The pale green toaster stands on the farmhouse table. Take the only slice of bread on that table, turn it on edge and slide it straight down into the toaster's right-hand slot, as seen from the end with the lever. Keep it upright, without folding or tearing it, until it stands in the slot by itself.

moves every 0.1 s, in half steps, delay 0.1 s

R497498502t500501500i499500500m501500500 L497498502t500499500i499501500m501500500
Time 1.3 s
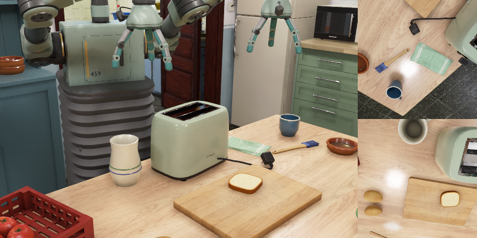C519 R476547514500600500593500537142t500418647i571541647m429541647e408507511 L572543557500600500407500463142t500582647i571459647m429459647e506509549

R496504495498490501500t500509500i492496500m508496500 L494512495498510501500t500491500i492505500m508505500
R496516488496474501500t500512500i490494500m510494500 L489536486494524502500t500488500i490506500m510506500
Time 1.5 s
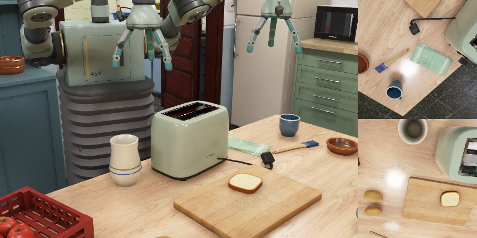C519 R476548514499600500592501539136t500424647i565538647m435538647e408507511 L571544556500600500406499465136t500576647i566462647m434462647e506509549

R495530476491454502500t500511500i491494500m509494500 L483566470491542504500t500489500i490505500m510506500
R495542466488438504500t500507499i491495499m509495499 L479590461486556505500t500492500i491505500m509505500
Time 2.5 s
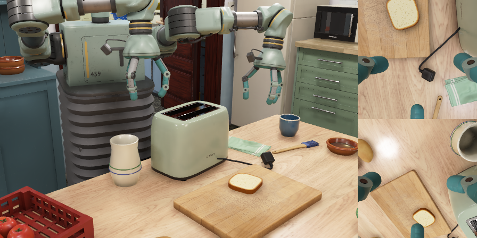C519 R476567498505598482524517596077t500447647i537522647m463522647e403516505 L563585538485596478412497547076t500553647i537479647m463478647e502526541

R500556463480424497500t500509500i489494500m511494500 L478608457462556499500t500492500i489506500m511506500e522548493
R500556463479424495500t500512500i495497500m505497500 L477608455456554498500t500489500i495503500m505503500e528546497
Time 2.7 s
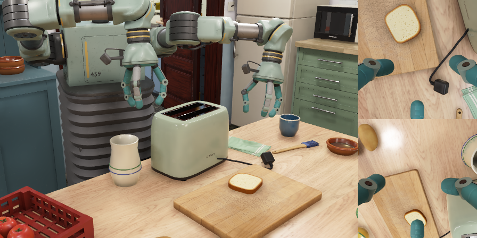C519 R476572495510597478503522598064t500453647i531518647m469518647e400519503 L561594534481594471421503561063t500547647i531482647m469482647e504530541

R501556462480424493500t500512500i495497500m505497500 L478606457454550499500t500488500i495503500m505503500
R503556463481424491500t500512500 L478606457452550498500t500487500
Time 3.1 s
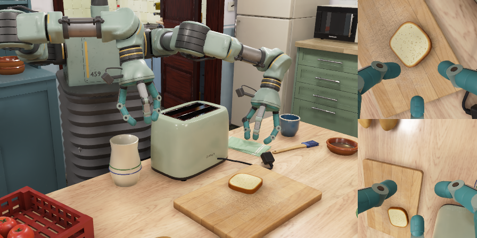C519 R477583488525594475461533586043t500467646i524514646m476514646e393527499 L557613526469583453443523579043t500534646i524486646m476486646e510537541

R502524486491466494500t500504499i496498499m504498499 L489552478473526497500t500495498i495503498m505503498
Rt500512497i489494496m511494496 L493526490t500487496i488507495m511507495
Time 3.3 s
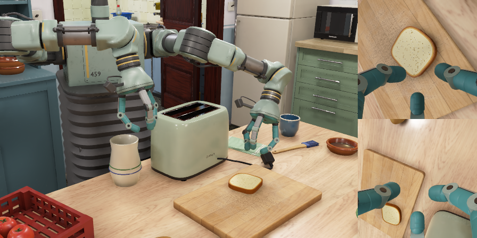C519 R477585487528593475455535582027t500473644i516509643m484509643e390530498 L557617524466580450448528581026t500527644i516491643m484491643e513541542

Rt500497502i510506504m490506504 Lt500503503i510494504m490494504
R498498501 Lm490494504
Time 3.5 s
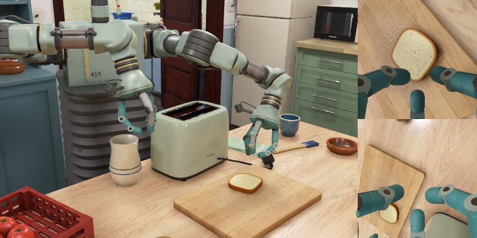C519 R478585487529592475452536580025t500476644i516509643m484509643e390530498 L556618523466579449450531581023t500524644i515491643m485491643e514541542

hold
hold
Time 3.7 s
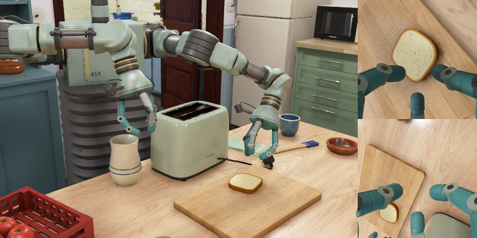C519 R478585487529592475452536580041t500471646i524514646m476514646e390530498 L556618523466579449450531581040t500529647i524486646m476486646e514541542

Lt500501500
hold
R495496504 L497496502
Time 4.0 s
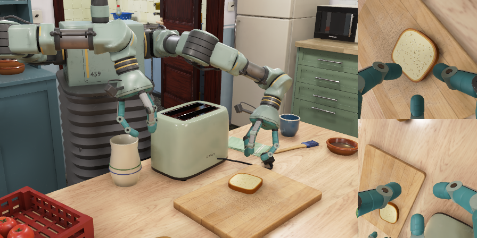C519 R478585487529592475452536580043t500470646i525515647m475515647e390530498 L556618523466579449450531581043t500530647i526485646m474485647e514541542

L495494504
R495494504
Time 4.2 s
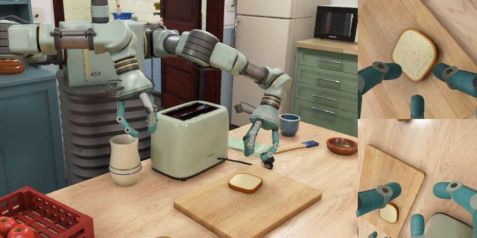C519 R478585487529592475452536580044t500470646i526515647m474515647e390530498 L556618523466579449450531581043t500530647i526485646m474485647e514541542

hold
hold
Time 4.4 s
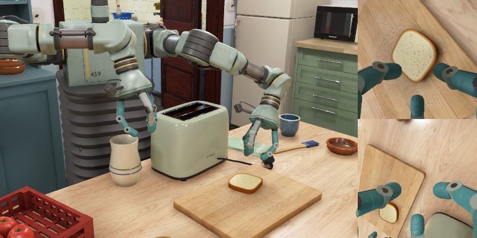C519 R477585487529592475452536580044t500470646i526515647m474515647e390530498 L556618524466579449450531581043t500530647i526485646m474485647e514541542

hold
R502506499498492497500 L499524496500502500500
R504514495495482496500 L500550490
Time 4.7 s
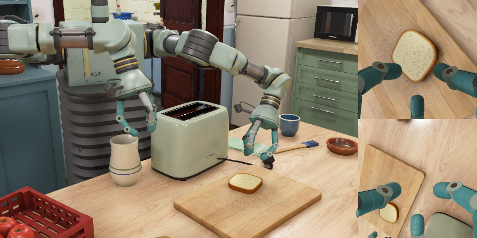C519 R477585487529592475452536580044t500470646i526515647m474515647e390530498 L556618524466579449450531581043t500530647i526485646m474485647e514541542

R508524491491470494500 L496570485
R510530487488460494500 L491570484
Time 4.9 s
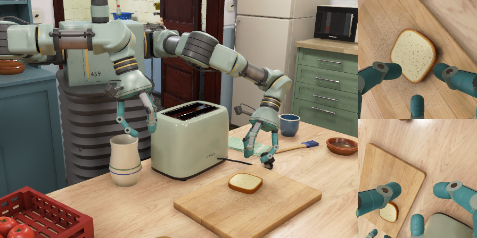C519 R478586486532592476449538577044t500470646i526515647m474515647e389532498 L556623523465579449451531581043t500530647i526485646m474485647e514547542

R512534486485456494500 L483552480500500500500
R511536484485452494500 L474532475500502500500e480528493
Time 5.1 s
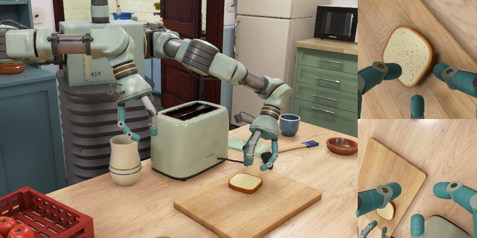C519 R479589485536590477441542569044t500470646i526515647m474515647e387535497 L556629521465579449451531582043t500530647i526485646m474485647e514552541

R512538486486452491500 L462512466500506500500e470512490
R513538483487452490500 L453502457500512500500
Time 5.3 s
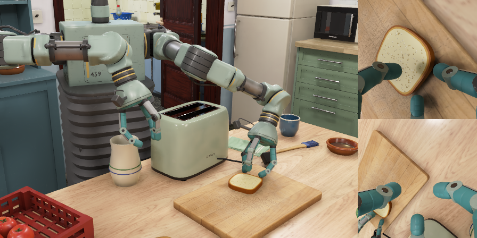C519 R481592484541589478433545559044t500470646i526515647m474515647e386539496 L554632519465579450451530582043t500530647i526485646m474485647e512553540

R513538483488454487500 L442498446500518500500
R513538483488454487500 L435498439500526500500
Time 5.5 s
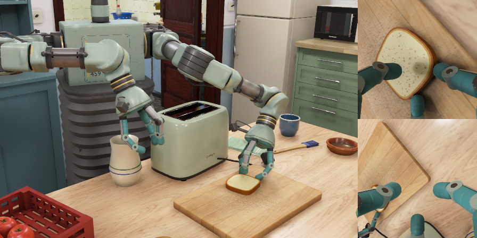C519 R482595482546587481427549547044t500470646i526515647m474515647e384543496 L550632515463579451454531583043t500530647i526485646m474485647e508553539

R513538483489454486500 L430498435500530500500
R514538482488454484500 L427498432500532500500
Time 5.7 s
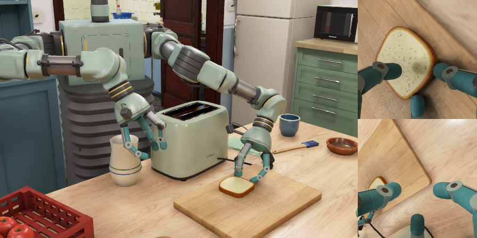C519 R483598481551584484423553536044t500470646i526515647m474515647e382547495 L544632510459579454460530587043t500530647i526485646m474485647e505553538

R514538482491454482500 L427498432500532500500
R514538482493454480500 L429496431499532498500
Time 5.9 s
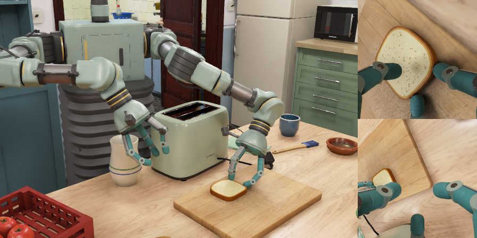C519 R485602480557582489422557524044t500470646i526515647m474515647e381552495 L538632505455579458468530590043t500530647i526485646m474485647e501554537

R514538482493454478500 L429496431500532500500
R514538482495456476500 L429496431500532500500
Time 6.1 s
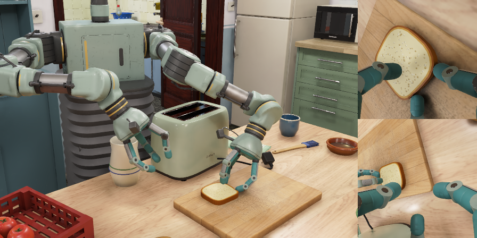C519 R486605478562578496423562513044t500470646i526515647m474515647e380557495 L533632499452579462477530592043t500530647i526485646m474485647e498555537

R514540482497456472500 L427498432500532500500
R514542482500458473500 L430498435498530501500
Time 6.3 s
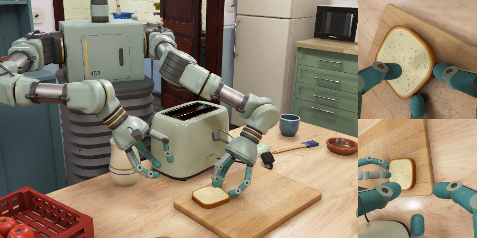C519 R488609476568573505427568501044t500470646i526515647m474515647e380562496 L525632492448579468487530595043t500530647i526485646m474485647e497556537

R514546482500458473500 L440496445497524500500
R514550485500460473500 L453496457498518501500
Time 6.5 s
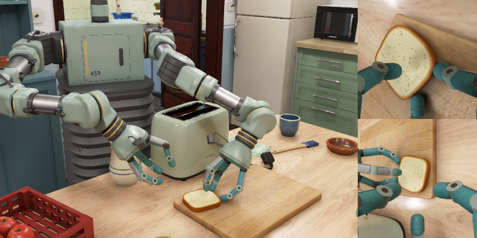C519 R489612475572569511431573495044t500470646i526515647m474515647e382569497 L521632488446579471494530595043t500530647i526485646m474485647e496558537

R513554488499464476500 L471496474
R511554492499470478500 L486494488
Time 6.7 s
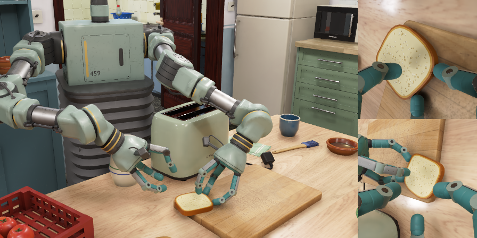C519 R490616474575563520438577487044t500470646i526515647m474515647e386574499 L517632484444579474498530595043t500530647i526485646m474485647e495559537

R508552494499480486500 L501488502
R504548499498488491500 L515478514
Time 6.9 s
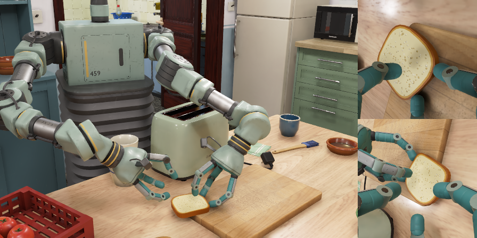C519 R491622473577558527445581482044t500470646i526515647m474515647e390578500 L516632483444579475499530595043t500530647i526485646m474485647e495559537

R501544502 L532464526
R500542503 L543454535
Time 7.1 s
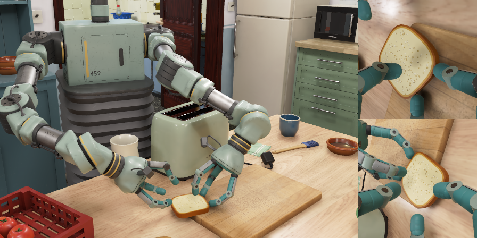C519 R491625473577557529446582481044t500470646i526515647m474515647e392581501 L517630484444579474499530595043t500530647i526485646m474485647e496557537

R500540503 L549450539e532466506
R500538503 L543454535e535464507
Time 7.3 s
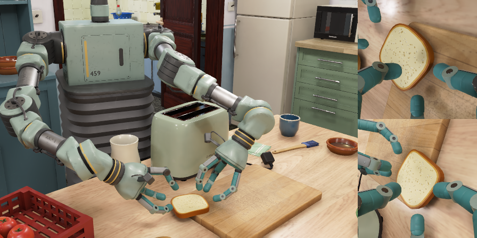C519 R492628473577557529447582480044t500470646i526515647m474515647e394582502 L521627487444579474499531595043t500530647i526485646m474485647e498554537

R499526506 L530468527e529476506
Le518492504
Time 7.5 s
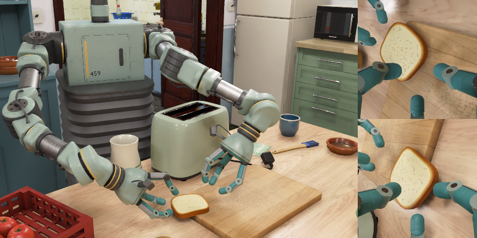C519 R492632473577557529447582480044t500470646i526515647m474515647e395584503 L525623490444579474499531595043t500530647i526485646m474485647e500551537

R498500504
hold
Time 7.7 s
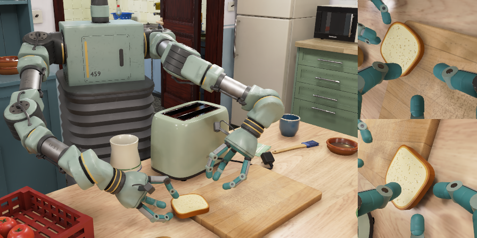C519 R492633473577557529447582480044t500470646i526515647m474515647e395584503 L526622490444578474499531595043t500530647i526485646m474485647e501550537

L500496503
R498496504500498500500
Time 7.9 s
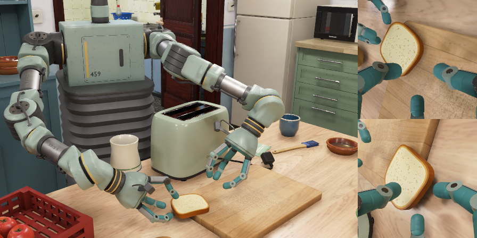C519 R492633473577557529447582480044t500470646i526515647m474515647e395584503 L526622490444579474499531595043t500530647i526485646m474485647e501550537

hold
hold
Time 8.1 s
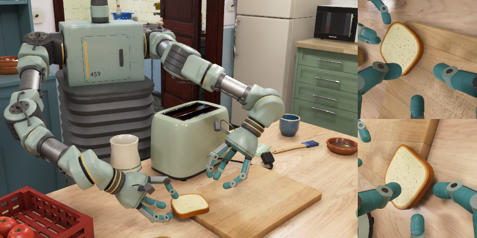C519 R492633473577557529447582480044t500470646i526515647m474515647e395584503 L526622490444579474499531595043t500530647i526485646m474485647e501550537

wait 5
R499494506
hold
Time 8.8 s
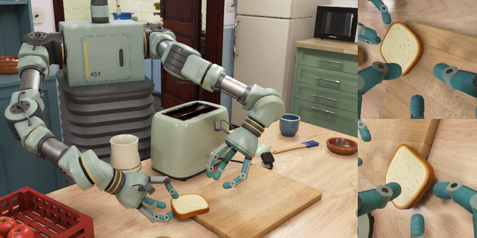C519 R492633473577557529447582480044t500470646i526515647m474515647e395584503 L526622490444579474499530595043t500530647i526485646m474485647e501550537

R498496504
hold
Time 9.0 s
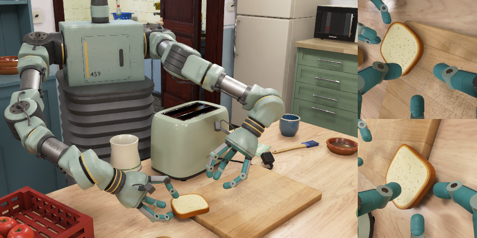C519 R492633473577557529447582480044t500470646i526515647m474515647e395584503 L526622490444579474499530595043t500530647i526485646m474485647e501550537

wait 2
R502510506
R504524509498498501500
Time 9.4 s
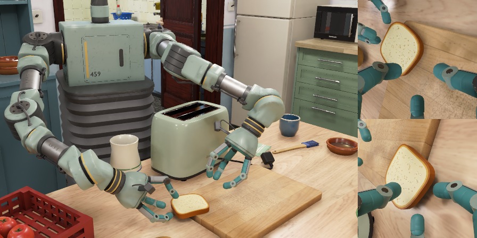C519 R492633473577557529447582480044t500470646i526515647m474515647e395584503 L526622490444579474499530595043t500530647i526485646m474485647e501550537

R515528514
R526520518
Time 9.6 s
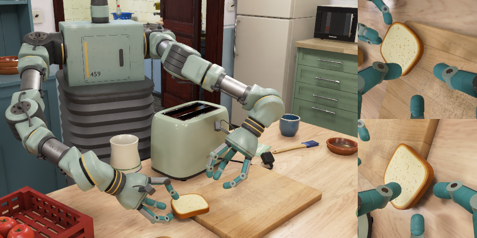C519 R492635473577557529447582479044t500470646i526515647m474515647e397586504 L526622490444579474499530595043t500530647i526485646m474485647e501550537

R533508518
R533500518
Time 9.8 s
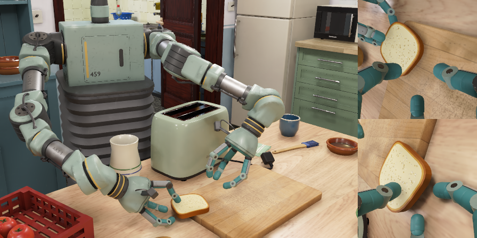C519 R494637474576557530447582479044t500470646i526515647m474515647e400586505 L526622490444579474499530595043t500530647i526485646m474485647e501550537

R522496513
R513490510
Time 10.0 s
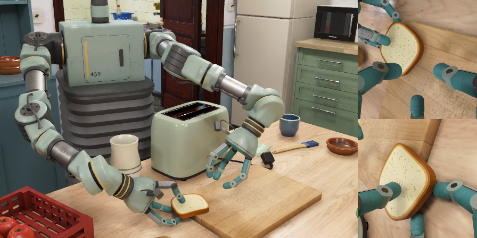C519 R498637476576557530447582479044t500470646i526515647m474515647e402586505 L526622490444579474499530595043t500530647i526485646m474485647e501550537

R505480506
R501470504
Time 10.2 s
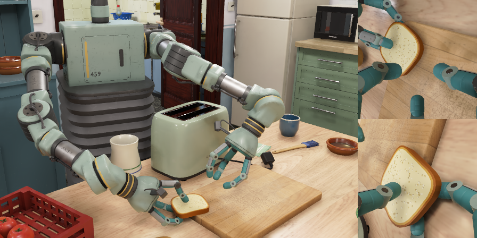C519 R499637476576557530447582479044t500470646i526515647m474515647e402586505 L526622490444579474499530595043t500530647i526485646m474485647e501550537

R498472504
hold
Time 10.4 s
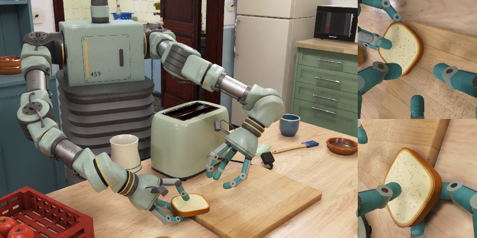C519 R499634476576557530447582479044t500470646i526515647m474515647e401585504 L526622490444579474499530595043t500530647i526485646m474485647e501550537

hold
hold
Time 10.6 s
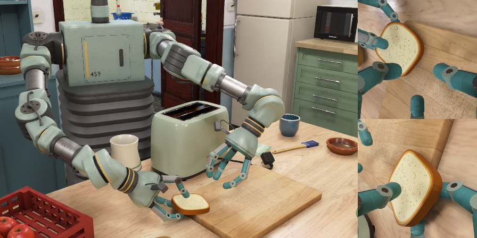C519 R499634476576557530447582479044t500470646i526515647m474515647e401584504 L526622490444579474499531595043t500530647i526485646m474485647e501550537

hold
R500490503t500508500i493496500m507496500 L512492513
R501486504t500512500i490494500m510494500 L527488527
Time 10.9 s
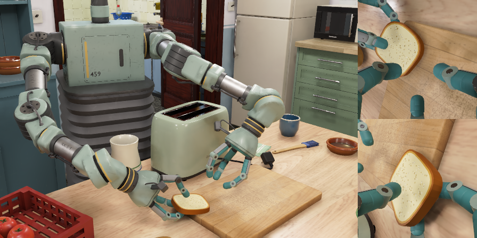C519 R499634476576557530447582479043t500470646i525515647m475515647e401584504 L526622490444579474499530595043t500530647i526485646m474485647e501550537

R501482504t500512500i489494500m511494500 L552480546
R502482506t500502499i496498498m504498498 L570474560
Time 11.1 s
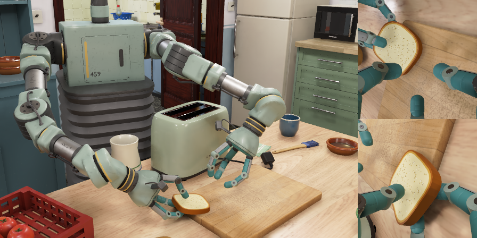C519 R499633476576557530447582479028t500479647i519511647m481511647e401584504 L529621492444579474499530595043t500530647i526485646m474485647e503549538

R502480506500500503500t500502499i496498498m504498498 L586470573
R505476506498500507500i498499499m502499499 L595468581
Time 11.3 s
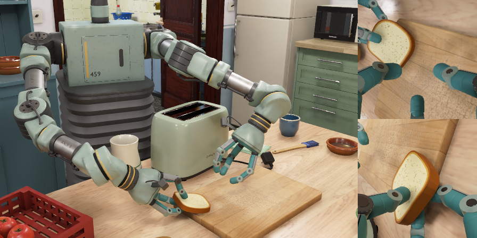C519 R499631476576557530447582479021t500481646i516509646m484509646e401583504 L535619497444579474499531595043t500530647i526485646m474485647e508547539

R508462507495500516500t500503500i497498500m503498500 L599468586
R512450509490500527500 L599466586
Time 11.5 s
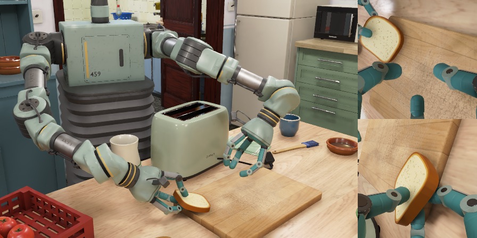C519 R500630476575559529445581478019t500482646i515509646m486509646e401581503 L543617503444579474499531595043t500530647i526485646m474485647e515545542

R516438511486500535500 L599466586
R518436511484500542500 L599466586
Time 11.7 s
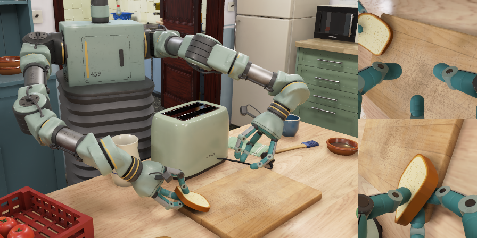C519 R501626477570565528439576476016t500483646i513508646m487508646e403575501 L551615510444578474499531595043t500530647i526485646m474485647e522543545

R521434512484504542500t500501500 L599466586e595484561
R522434513485506543500 L599468586
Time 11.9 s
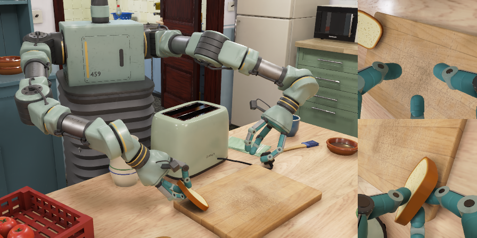C519 R502621477562574525431567473015t500483646i513508646m487508646e407567501 L559612517444578474499531595043t500530647i526485646m474485647e529541550

R524436515485508543500 L599466586
R524436515485510543500i499499500m501499500 L596466583
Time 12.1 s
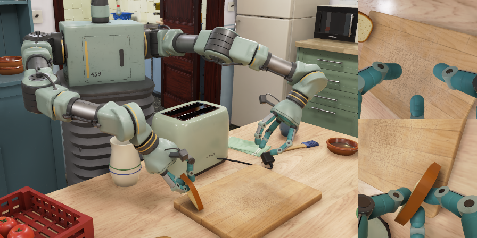C519 R504617478553582520423557472015t500484646i513508646m487508646e413559502 L568610524444578474499531595043t500530647i526485646m474485647e537540555

R525436514485510543500t500501500 L586470576
R524438512484510542500 L572474564
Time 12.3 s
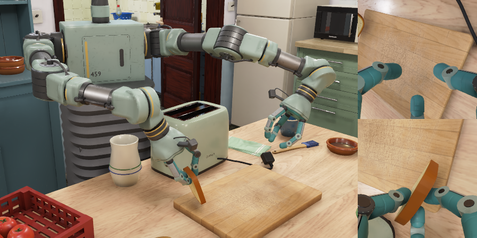C519 R506612479543589516415546472015t500484646i513508646m487508646e420552505 L576607530443578474499531595043t500530647i526485646m474485647e544540562

R522442513487510540500t500502499 L552478551
R518448514488508534500i499499499m501499499 L537484537
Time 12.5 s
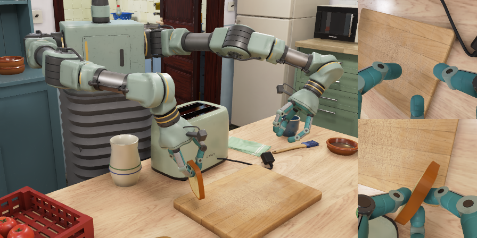C519 R508607479532594511410534473014t500484646i512507646m488507646e430546510 L582605536444578474499531595043t500530647i526485646m474485647e549541566

R510462513492506523500 L521488525
Rt500501500
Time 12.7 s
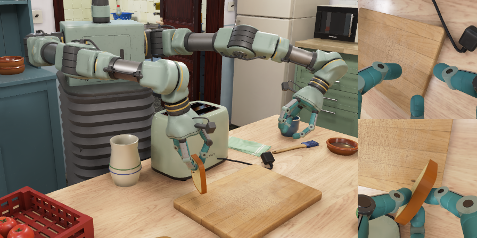C519 R510604480523597507406524474013t500485646i512507646m488507646e439544517 L585604538444578474499531595043t500530647i526485646m474485647e551541569

hold
hold
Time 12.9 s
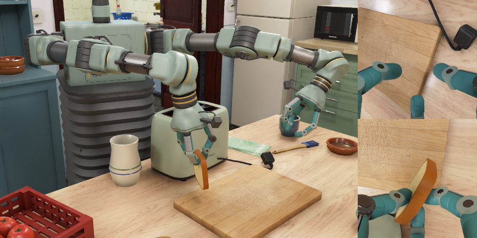C519 R511602480520598506405521475012t500485646i512507645m488507645e441544519 L587604539444578474499531595043t500530647i526485646m474485647e552541570

R491498504
hold
